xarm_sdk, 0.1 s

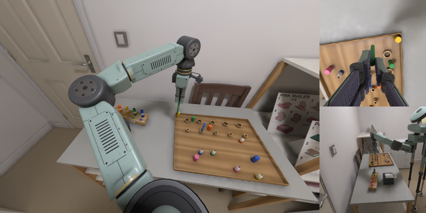R 691 -36 232, 0 0 -100, 99 -16 0, 7. Base. Camera 239 11 581, 73 10 -67, 13 -99 0
arm.set_servo_cartesian([691.5, -36.0, 231.8, 179.8, 0.2, 80.9])
arm.set_gripper_position(52)
base.move(0.0, 0.0, 0.0)

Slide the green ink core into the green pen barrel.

arm.set_servo_cartesian([696.5, 18.1, 232.8, 179.9, 0.0, 80.9])
arm.set_gripper_position(39)
base.move(0.0, 0.1, 0.0)
